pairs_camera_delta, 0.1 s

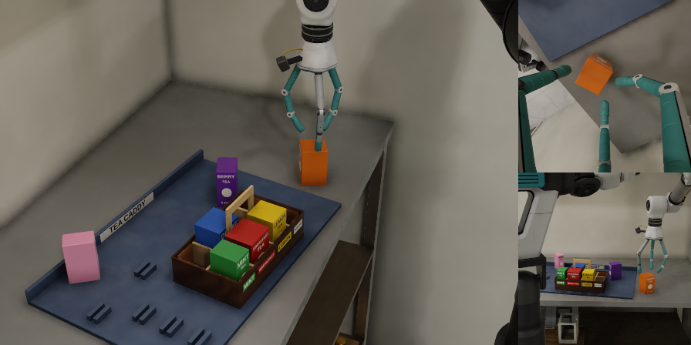R 112 -89 1506, 1 83 55, -9 -55 83, 65, tips 0 -65 200, 23 13 199, -23 13 200. Base. Camera 869, 0 -83 -55

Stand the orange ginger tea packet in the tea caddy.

position x=+1 y=+1 z=+0 rotation rx=+0.1 ry=+0.0 rz=+0.0 thumb thumb_x=+0 thumb_y=-1 thumb_z=-1 index index_x=-1 index_y=+0 index_z=+0 middle middle_x=+0 middle_y=+0 middle_z=+0 | base forward=+0 left=+0 turn_left=+0.0
